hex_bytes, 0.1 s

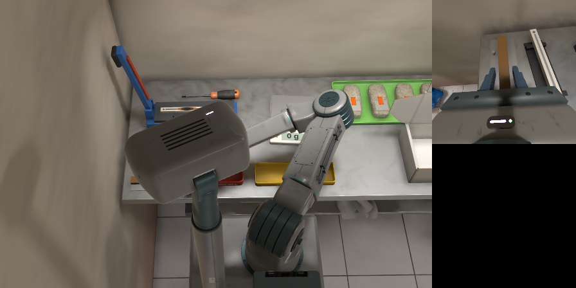R -206 1444 799, -75 67 0, 0 -1 100, 37. Base. Camera 2315, -3 84 54, 100 3 0

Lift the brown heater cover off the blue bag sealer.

80080080080080080096D800800800
